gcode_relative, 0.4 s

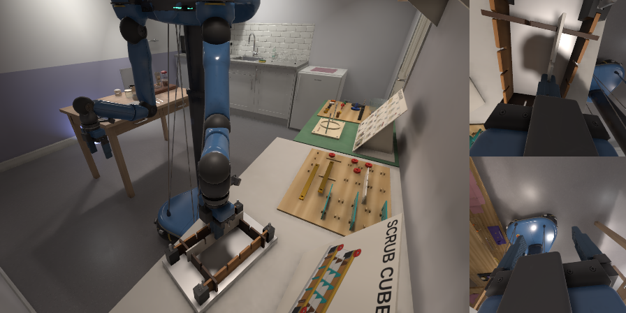R 396 -237 880, 0 0 -100, 0 -100 0, 94. L 551 473 888, 1 0 -100, -35 -93 -1, 3. Base. Camera 902 692 1400, -77 -37 -53, -44 90 1

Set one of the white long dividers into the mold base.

T2 G91 G1 X0.1 Y-0.3 Z-9.8 A0.0 B0.0 C0.0 S0.0
